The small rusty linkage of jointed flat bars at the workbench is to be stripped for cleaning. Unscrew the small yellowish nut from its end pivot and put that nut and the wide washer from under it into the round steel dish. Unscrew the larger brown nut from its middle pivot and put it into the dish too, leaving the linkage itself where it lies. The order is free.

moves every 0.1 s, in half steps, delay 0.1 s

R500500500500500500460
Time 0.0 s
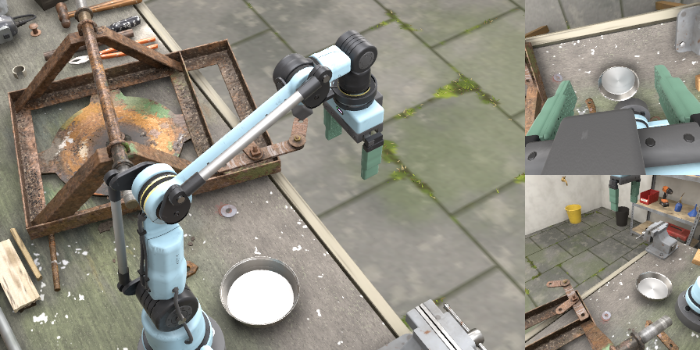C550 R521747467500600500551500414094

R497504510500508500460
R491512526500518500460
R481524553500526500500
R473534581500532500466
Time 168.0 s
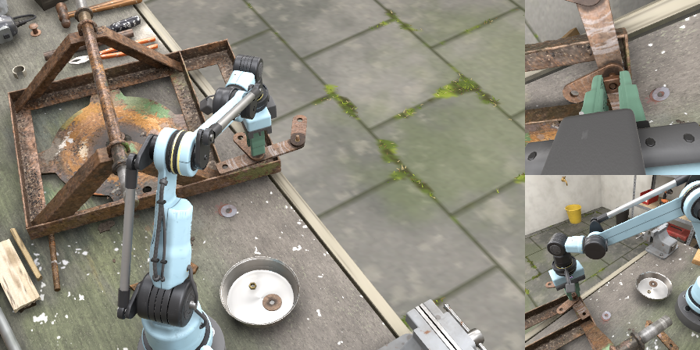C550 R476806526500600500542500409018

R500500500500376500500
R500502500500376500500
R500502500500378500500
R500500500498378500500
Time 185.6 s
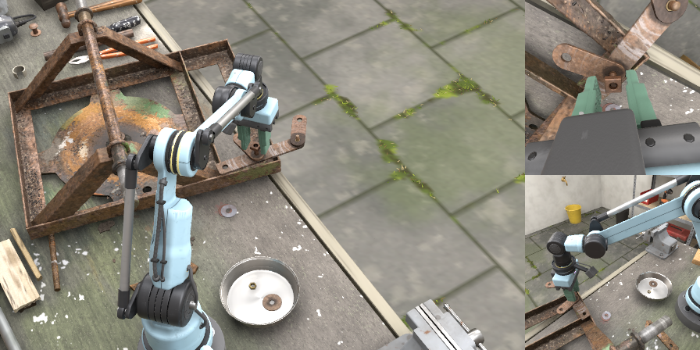C550 R476805525500600500589500455032

R500500500500622500500
R500500500500622500500
R500500500500624500500
R500500500502624500500
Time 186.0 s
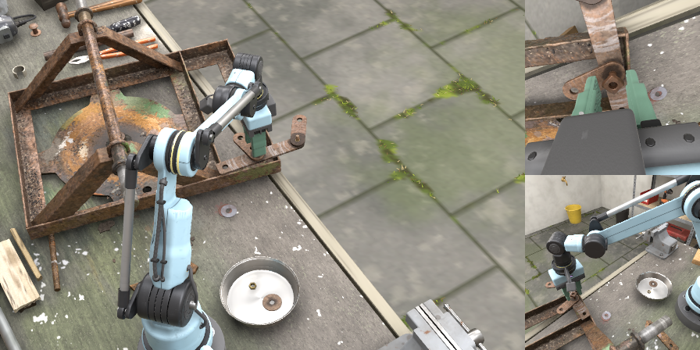C550 R476805525500600500525500403032

R500500500502624500500
R500500500500598500500
R500500500500552500500
hold
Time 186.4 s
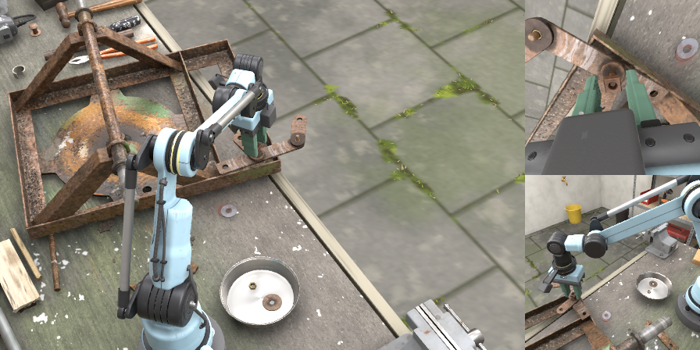C550 R476805525500600500453500412032

hold
hold
R500500500500500500468
hold
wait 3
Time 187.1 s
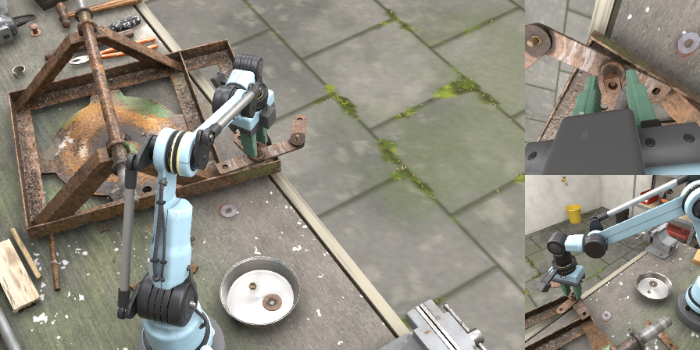C550 R476805526500600500450500413032

hold
hold
hold
R500500500500474500500
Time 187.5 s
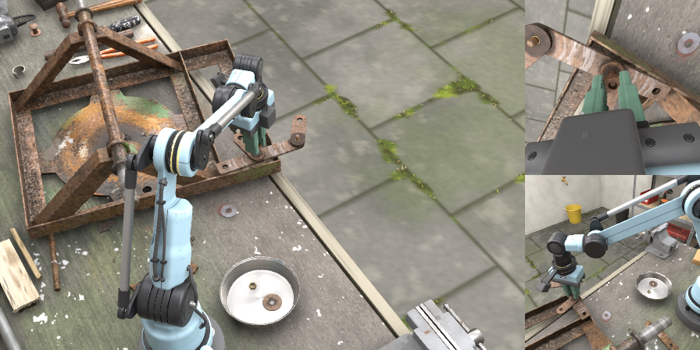C550 R476805526500600500450500413018

R500502500500428500500
R500502500500392500500
R500502500500378500500
R500502500500376500500
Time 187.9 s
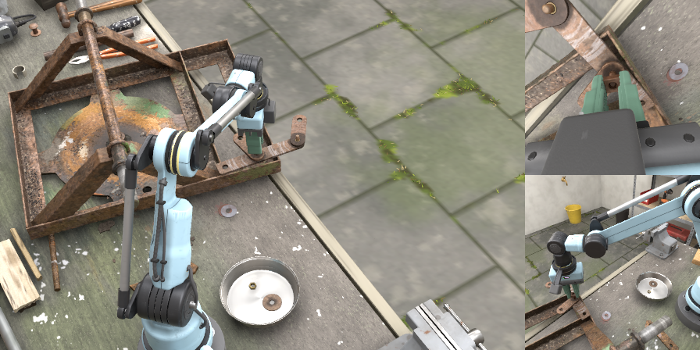C550 R476805525500600500501500400018

R500502500500378500500
R500502500500378500500
R500502502500376500500
R500502502500376500500
